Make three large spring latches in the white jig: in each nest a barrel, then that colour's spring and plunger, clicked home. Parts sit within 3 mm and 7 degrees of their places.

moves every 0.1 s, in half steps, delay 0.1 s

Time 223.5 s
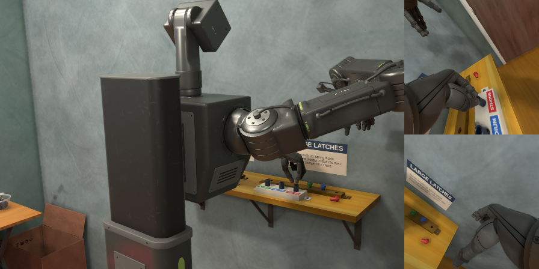C512 R610568576500600500567500574081t513490603i518589604m503590605r489590602l476588586e604525482 L570612597514599496406514531001t513471604i515452606m504463591r492467555l482467550e476553634

L498482498t500516500i498483500
L496476498i499488500m501497490
L496464500m500499496
L491438505m500500497
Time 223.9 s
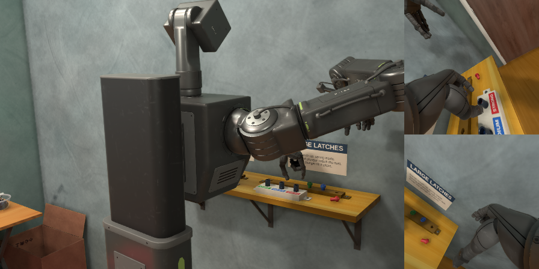C512 R610568576500600500567500574081t513490603i518589604m503590605r489590602l476588586e604525482 L570608597513599496406514531024t513486604i513435606m505463564r492467555l482467550e476551635

L483410512e473450505
L465392524e455444507
L448388537e435448509
L430396553e412462511
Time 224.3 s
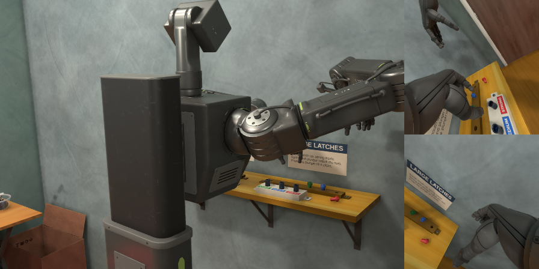C512 R610568575500600500567500574081t513490603i518589604m503590605r489590602l476588586e604525482 L566591601514599496406514531025t513487604i513435606m505464563r492467555l482467550e469542636

L417408564e398476509
L404426572e393490505
L397442580e385502500
L391460583e386512494
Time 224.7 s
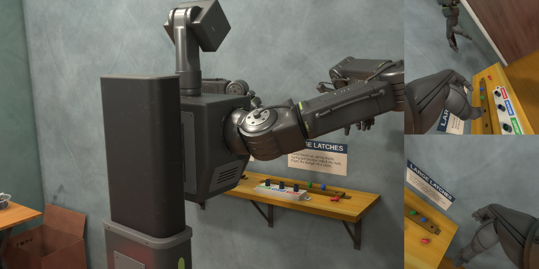C512 R610568576500600500567500574081t513490603i518589604m503590605r489590602l476588586e604525482 L551577612514599496406515531025t513487604i513435606m505464563r492467555l482467550e450539637

L390474585e391520488
L395490579e401522484
L404504572
L428514555
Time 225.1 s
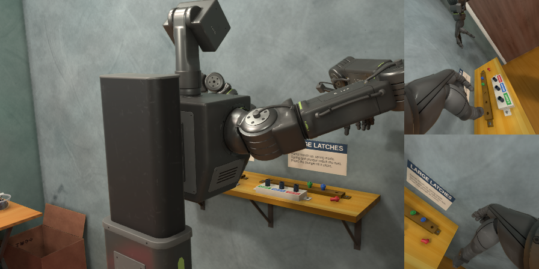C512 R610568576500600500567500574081t513490603i518589604m503590605r489590602l476588586e604525482 L533574626514599496406515531025t513487604i513435606m505464563r492467555l482467550e432542634

L454518535
L478514518
hold
hold
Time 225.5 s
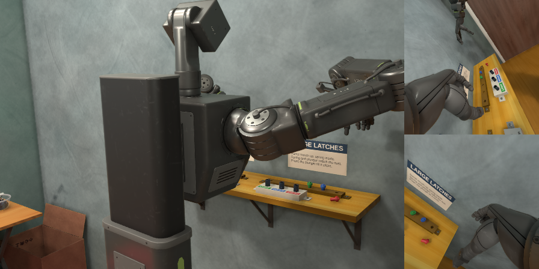C512 R610568576500600500567500574081t513490603i518589604m503590605r489590602l476588586e604525482 L527577631514599495406514531025t513487604i513435606m505464563r492467555l482467550e427545633

L498500498
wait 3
L500498496
hold
hold
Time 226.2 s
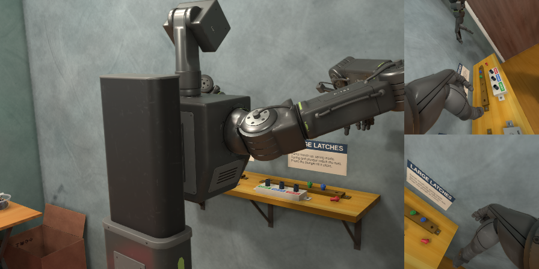C512 R610568576500600500567500574081t513490603i518589604m503590605r489590602l476588586e604525482 L527577631514599495406514531025t513487604i513435606m505464563r492467555l482467550e427544633

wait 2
Ri499500500m500494500r500499500
Ri497500500m500472495r500483501l501493503
Ri496500500m501453477r501456489l503469505
Ri496500500m502456463r502447464l506449489
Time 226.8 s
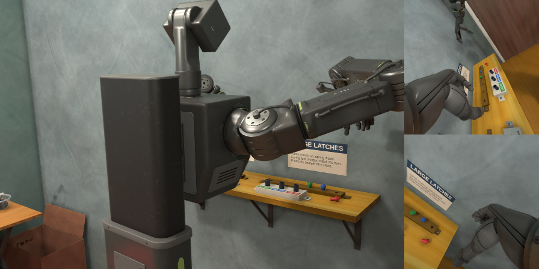C512 R610568576500600500567500574078t513490603i516589604m503572603r489580603l477583588e604525482 L527577631514599495406514531025t513487604i513435606m505464563r492467555l482467550e427544633

Rm502475466r502463455l505454465
Rr501487465l504476460
Rm500498493l501496475
Rm500500495r500500496l500501491
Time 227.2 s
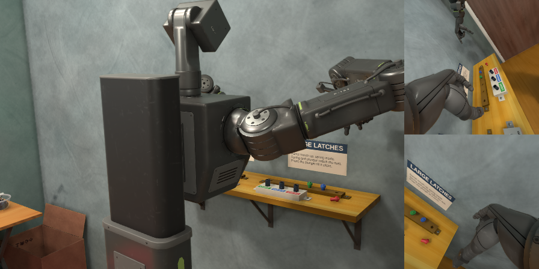C512 R610568576500600500567500574060t513489603i513588604m505537566r491534558l482532555e604525482 L527577631514599495406514531025t513487604i513435606m505464563r492467555l482467550e427544633

R498500498t500502501i500497501r500500498
R498504500504498502500t500508501i500492501
R496508500505498507500t500511501i500488501l500500499
R494516501507496511500t500512501i500490500
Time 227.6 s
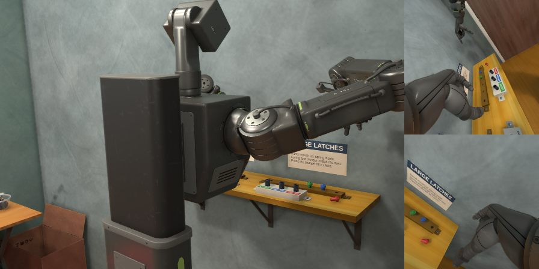C512 R610568576499600501566500575051t513495604i513579607m505537562r491534555l482533550e604526482 L527577631514599495406514531025t513487604i513435606m505464563r492467555l482467550e427544633

R492522503509494513500
R491530507512494515500i500494499
R489538507514492518500t500503498i500490499
R487548509514492520500t500507499i500489500
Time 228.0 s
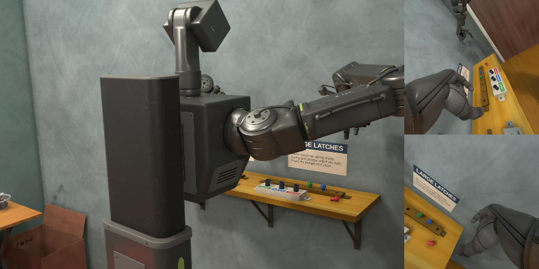C512 R609572577491599506564501577038t513504605i513571605m505537562r491534555l482533550e605530480 L527577631514599495406514531025t513487604i513435606m505464563r492467555l482467550e427544633

R485558508514492522500t500510500i500489500
R485566510514492522500t500511500i500495500
R485570510516492520500t500510500i500496500
R487572509516492520500t500502499i500495499
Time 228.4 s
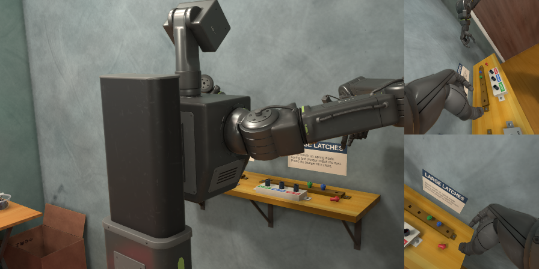C512 R605584580477596514559502580020t513516605i513560605m505537562r491534555l482533550e606537479 L527577631514599495406514531025t513487604i513435606m505464563r492467555l482467550e427544633

R487572507516492520500t499500500i500499500
R489572507514492520500t499500500
R491574505514492520500t500505500i500497500
R491572505514492520500t500502500i499500500e504536502
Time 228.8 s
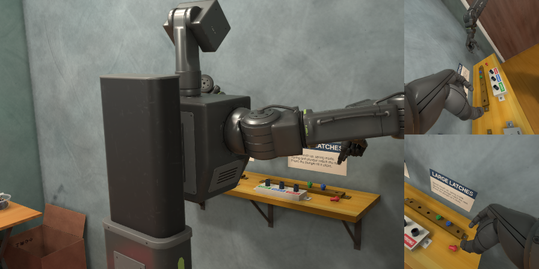C512 R603597581465591521555502584018t512517604i513558605m505537562r491534555l482533550e607544478 L527577631514599496406514531025t513487604i513435606m505464563r492467555l482467550e427544633

R494570503516492520500t500503500i500498500e503536506
R494562501516492520500t500501500i500502500e502534504
R498554500514492520500
R500544498512492519500
